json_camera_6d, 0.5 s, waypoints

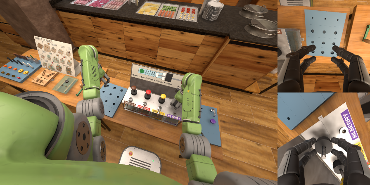R 275 80 755, 0 55 83, -77 53 -35, 39, tips 19 -28 146, 18 28 146, -18 29 147, -18 -28 146. L -268 -72 773, 0 54 84, -95 -27 18, 44, tips 18 30 146, 18 -30 147, -18 -30 147, -18 30 147. Base. Camera 839, 0 -55 -84
{"right": {"position": [0.275, 0.080, 0.755], "rotation": [0.641, 0.641, -0.422, -0.768, 0.535, -0.353], "gripper": 0.039, "thumb": [0.019, -0.028, 0.146], "index": [0.018, 0.028, 0.146], "middle": [-0.018, 0.029, 0.147], "ring": [-0.018, -0.028, 0.146]}, "left": {"position": [-0.268, -0.072, 0.773], "rotation": [-0.322, 0.794, -0.515, -0.947, -0.270, 0.175], "gripper": 0.044, "thumb": [0.018, 0.030, 0.146], "index": [0.018, -0.030, 0.147], "middle": [-0.018, -0.030, 0.147], "ring": [-0.018, 0.030, 0.147]}, "base": [0.000, 0.000, 0.000]}

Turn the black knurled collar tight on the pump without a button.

{"right": {"position": [0.275, 0.080, 0.755], "rotation": [0.973, -0.195, 0.125, 0.231, 0.814, -0.533], "gripper": 0.039, "thumb": [0.019, -0.027, 0.146], "index": [0.018, 0.027, 0.146], "middle": [-0.018, 0.028, 0.147], "ring": [-0.018, -0.027, 0.146]}, "left": {"position": [-0.268, -0.071, 0.773], "rotation": [-0.322, 0.794, -0.515, -0.947, -0.263, 0.187], "gripper": 0.044, "thumb": [0.018, 0.030, 0.146], "index": [0.018, -0.030, 0.147], "middle": [-0.018, -0.030, 0.147], "ring": [-0.018, 0.030, 0.146]}, "base": [-0.001, 0.000, 0.000]}
